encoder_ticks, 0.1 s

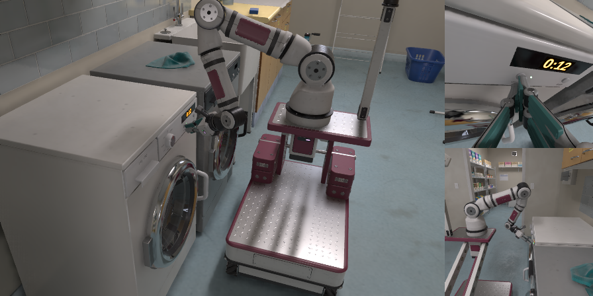R joints 87 65 25 139 43 -91 154, 355 -439 753, -35 -79 -50, -92 18 35, 0. Torso joints 357. Camera 1566 39 1435, -83 -23 -51, -29 96 4
3032,2789,2329,3634,2539,1010,3798,0,357

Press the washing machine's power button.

3031,2791,2330,3640,2540,1004,3803,0,357
